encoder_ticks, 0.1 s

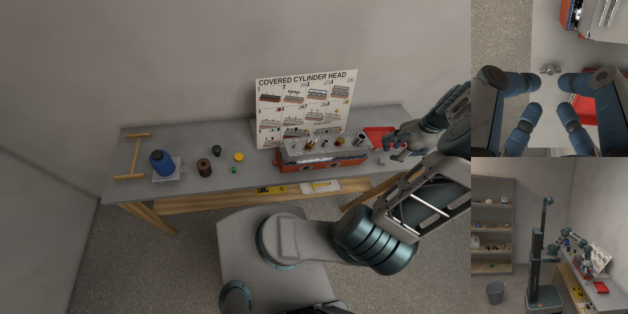R joints 105 -54 21 97 5 52 -13, 282 -518 122, 7 -17 -98, 74 -65 16, 34, tips 0 -27 157, 27 0 157, 0 26 158, -26 0 158. Torso joints 589. Base. Head -10 58. Camera 7 152 697, 52 -9 -85, -17 -99 0
3237,1438,2293,3146,2106,2640,1896,34,0,-27,157,27,0,157,0,26,158,-26,0,158,589,0,0,2048,1935,2709

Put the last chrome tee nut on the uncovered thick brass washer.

3178,1545,2441,3021,2059,2709,1888,34,0,-26,157,27,0,157,0,27,158,-26,0,158,589,0,0,2048,1935,2709
